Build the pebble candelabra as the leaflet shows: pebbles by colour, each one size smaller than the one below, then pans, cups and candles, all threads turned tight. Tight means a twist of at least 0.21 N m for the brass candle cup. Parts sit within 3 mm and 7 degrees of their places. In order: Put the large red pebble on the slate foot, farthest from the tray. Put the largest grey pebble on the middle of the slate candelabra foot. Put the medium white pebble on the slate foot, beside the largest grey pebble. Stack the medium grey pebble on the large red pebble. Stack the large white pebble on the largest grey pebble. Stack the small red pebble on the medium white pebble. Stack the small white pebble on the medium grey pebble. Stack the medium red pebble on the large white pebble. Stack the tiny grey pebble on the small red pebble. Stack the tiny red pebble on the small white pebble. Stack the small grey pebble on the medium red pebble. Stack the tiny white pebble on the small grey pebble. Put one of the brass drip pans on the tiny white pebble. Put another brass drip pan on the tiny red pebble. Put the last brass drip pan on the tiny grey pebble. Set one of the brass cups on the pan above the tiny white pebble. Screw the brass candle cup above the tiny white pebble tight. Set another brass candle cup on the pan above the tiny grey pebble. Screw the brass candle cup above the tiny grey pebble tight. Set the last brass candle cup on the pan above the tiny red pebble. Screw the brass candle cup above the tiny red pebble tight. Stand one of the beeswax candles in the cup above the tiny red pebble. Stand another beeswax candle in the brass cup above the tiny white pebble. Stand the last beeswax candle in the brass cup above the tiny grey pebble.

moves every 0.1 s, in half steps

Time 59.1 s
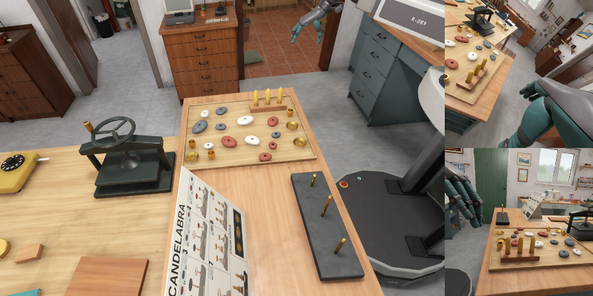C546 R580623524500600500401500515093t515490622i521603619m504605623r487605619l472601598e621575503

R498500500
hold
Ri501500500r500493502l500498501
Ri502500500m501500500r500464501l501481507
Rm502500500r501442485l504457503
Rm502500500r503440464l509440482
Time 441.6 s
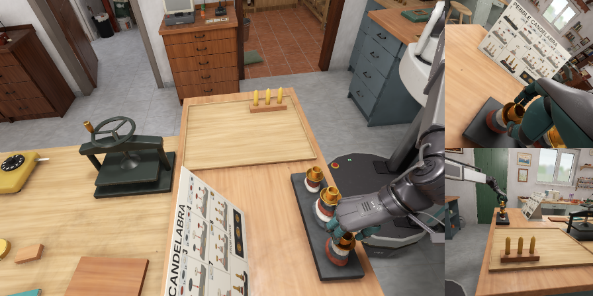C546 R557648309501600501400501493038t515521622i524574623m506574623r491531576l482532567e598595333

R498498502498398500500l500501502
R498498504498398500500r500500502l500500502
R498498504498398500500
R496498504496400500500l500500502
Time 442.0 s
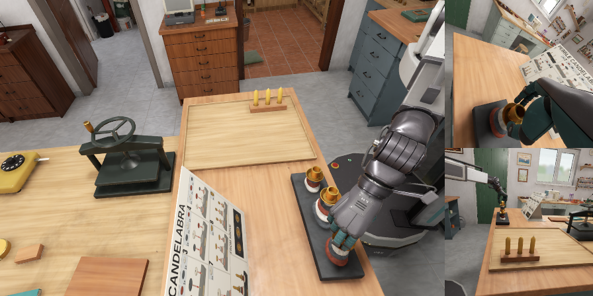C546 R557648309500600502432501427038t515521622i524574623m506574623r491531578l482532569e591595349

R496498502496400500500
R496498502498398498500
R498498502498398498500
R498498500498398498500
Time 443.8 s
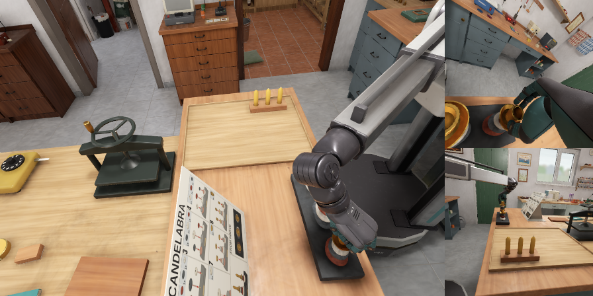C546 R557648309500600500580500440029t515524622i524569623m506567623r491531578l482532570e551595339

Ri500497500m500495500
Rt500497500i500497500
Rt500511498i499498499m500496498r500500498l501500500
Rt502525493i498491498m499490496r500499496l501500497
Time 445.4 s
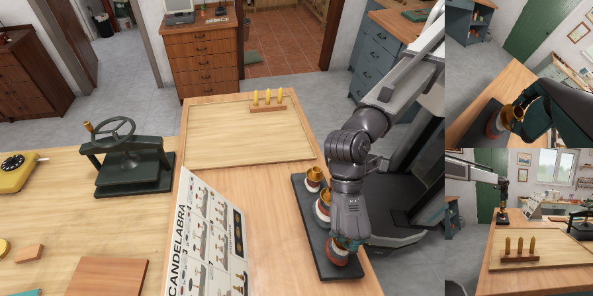C546 R556648309501600501490501401020t512527621i524562623m506562622r492528565l483531557e570595354

R502500504500608502500r500500497
R502500504500608502500t506520493i498490497m500489495
R504500504500608502500
R504500502500610502500i498488497m500488495
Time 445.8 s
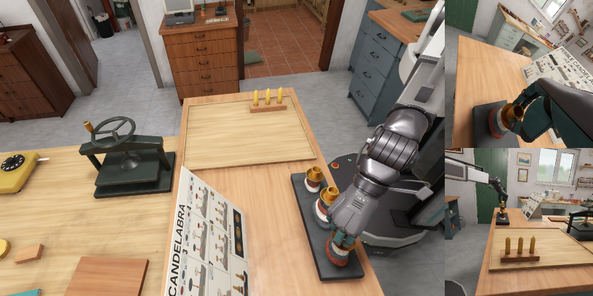C546 R556648309501600500422501437020t513528621i524564623m506563623r492528564l483531557e589595351

R504500502500610502500t506522492i497486496m499486494
R504500502500610502500t506524491i497485496m499485494
R502500500502608500500t506523491i497485495
R502500500502610500500
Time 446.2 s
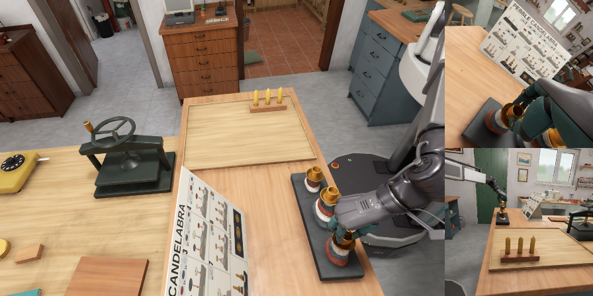C546 R556648310501600499401501512020t515528621i524564623m506562622r492528564l483531557e598595334

R502500500502610500500t504522492m500486494
R502500498502608500500
R500500498500610498500
R500500498500608498500
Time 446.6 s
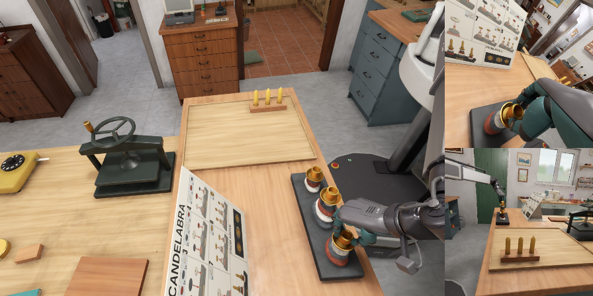C546 R557648310500600499439501579020t516528622i524564623m506562622r492528564l483531557e591595314

R500500498502592498500
R500500498502566498500
R498498500500538498500
R498498500500516500500
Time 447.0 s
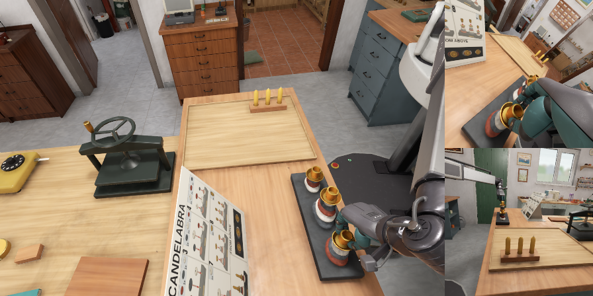C546 R557648310500600500476500597020t516528622i524564623m506562622r492528564l483531557e581596305

hold
hold
R498500500t502517494i498488497m499490496
R498500500500496498500t501506498i499496499m500497499r500500499
R498500500500492498500t500499500i500501500m500501500r500499500
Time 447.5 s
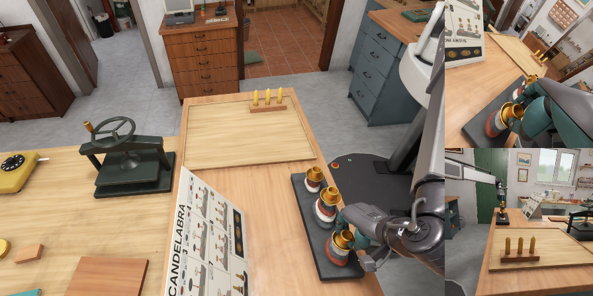C546 R557648310500600501476499597021t516528622i525565623m506563623r492528564l483531557e580596305

R498500500498484500500r499500500
R498500502498468500500t500499500m500501500r500500499
R498500502500450500500t500499500i499500500
R498500502500428500500t500497500i500502500m501502500r500500499
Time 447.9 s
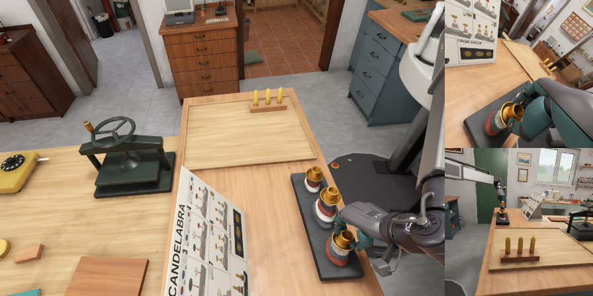C546 R557648309501600500455500589025t516527622i524567623m506565623r492528564l483531557e585596308

R498498502498408502500t500494500i500507500m501509499r500500503l500499504
R500498502498400502500t499495500i500508500m501510499r500501506l500500504
R500498502500398502500i499505500l500500509
R498498502500400500500i499501500m500502500r499502508l500500505
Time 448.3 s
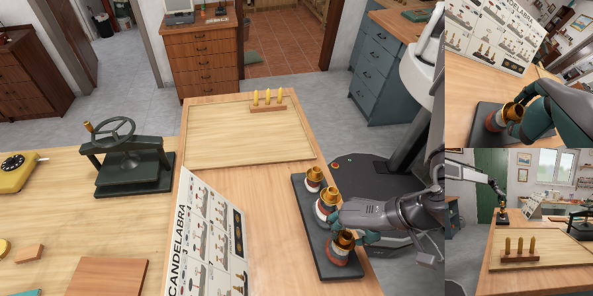C546 R557648309500600501408500539039t515521622i524575623m507575622r492529570l483531562e596595323

R498498504498398500500l500500506
R498498504496400500500i500499500r499502505l500500504
R500498504496398500500l500500504
R498498504498398500500r500501502l500501502
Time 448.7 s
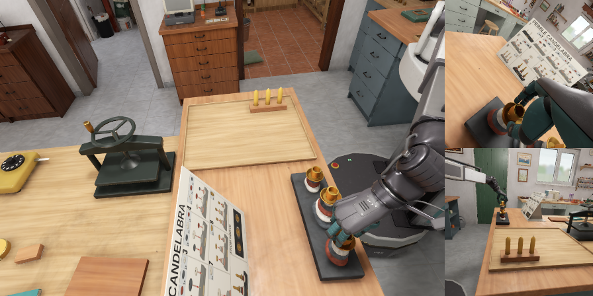C546 R557648309501600501406501466038t515521622i524574623m507575622r491531577l482531568e596595342

R498498504498398500500l500501502
R496500502496400500500
R496500502496400498500l500501502
R496498502498398498500
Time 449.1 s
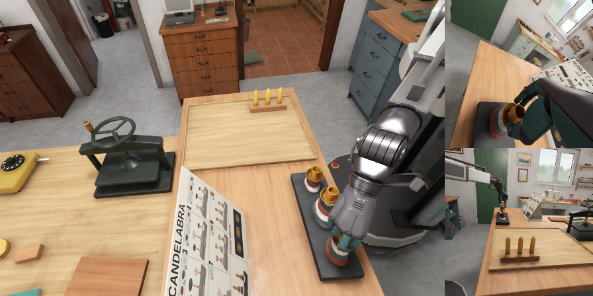C546 R557648309499600502454501411038t515521622i524574623m507575622r491531578l482532569e583595353

R498498502498398498500
R498498500498398496500
R498498500498398496500
R498498500498398496500
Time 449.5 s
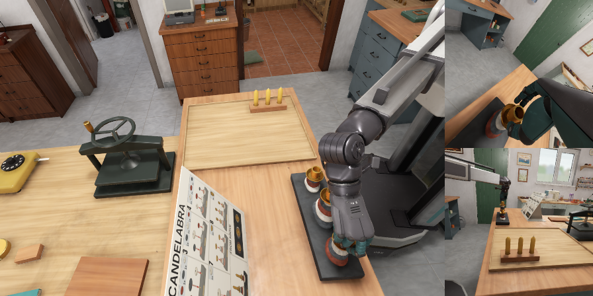C546 R557648309498600501527501404038t515521622i524574623m507575622r491532578l482532570e565595351

R500498500500402496500
R500498502500416496500
R500498502500436496500
R498496502502464496500
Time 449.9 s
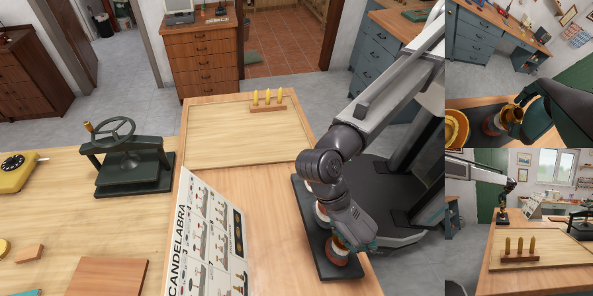C546 R557648309499600499577500436038t515521622i524574623m507575622r491532578l482532570e552596341

R498496502502486498500
hold
hold
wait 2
Rt500503500i500497500m500498500
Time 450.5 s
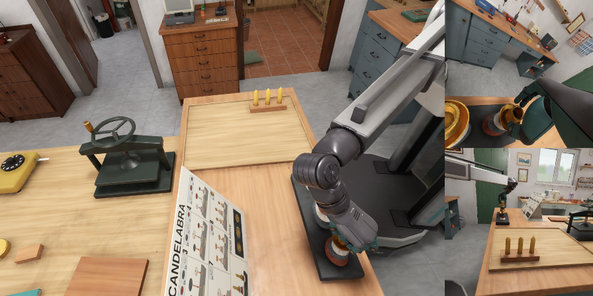C546 R557648309500600500581500441038t515521622i524574623m507575622r491532578l482532570e551595339

Rt500506500i500493500m500494500
R500500504t500509500i500490500m500491500
Rt500499500i500495500m500490500
Ri500495500m500496501
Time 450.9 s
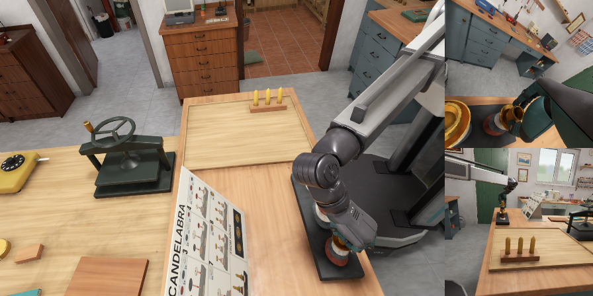C546 R557648309500600500581500441026t515524622i524565623m507565622r491532578l482532570e551596339

Rt500501500i500498500
Rt501513497i499494499m499497498r500499498l500500499
Rt503528491i498487497m499489495r500499496l501500497
Rt505539481i497481493m499483491l502499496
